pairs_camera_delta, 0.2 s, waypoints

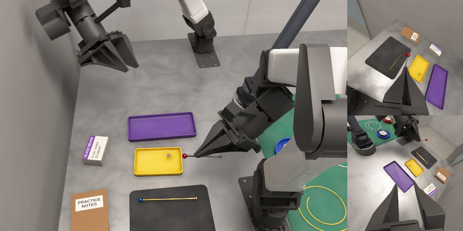R -102 -118 771, 51 86 7, -45 34 -83, 40. L 52 74 652, -71 64 29, -45 -73 52, 2. Camera 635, 0 -69 -72

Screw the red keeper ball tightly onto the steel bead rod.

R: position x=+0 y=+0 z=+0 rotation rx=+0.2 ry=+0.3 rz=+0.0 | L: position x=-6 y=+16 z=-13 rotation rx=+5.2 ry=-9.4 rz=-11.6 grip=-2
